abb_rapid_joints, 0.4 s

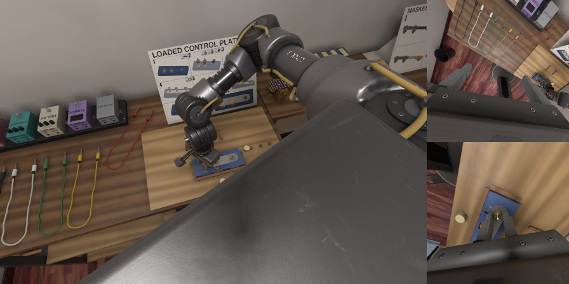R joints 72 26 -115 113 -65 -27 67, 373 -187 55, 0 0 -100, 95 30 0, 22. L joints 133 20 -130 82 -75 43 143, 577 261 500, 0 0 -100, 0 -100 0, 110. Torso joints 918. Head -36 60. Camera 104 -39 747, 40 -29 -87, -58 -81 0
T_ROB_R: MoveAbsJ [72.2,26.1,-114.6,112.5,-65.3,-26.9,66.7], vmax, fine, tool0;
T_ROB_R: g_MoveTo 21.6;
T_ROB_L: MoveAbsJ [133.4,20.1,-130.4,81.7,-74.6,42.9,142.8], vmax, fine, tool0;
T_ROB_L: g_MoveTo 110.0;
Set_torso [918.4];
Set_head [-35.6,60.2];

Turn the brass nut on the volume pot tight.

T_ROB_R: MoveAbsJ [75.2,24.6,-119.7,112.9,-61.1,-25.9,13.3], vmax, fine, tool0;
T_ROB_L: MoveAbsJ [133.5,20.1,-130.4,81.7,-74.6,42.9,142.8], vmax, fine, tool0;
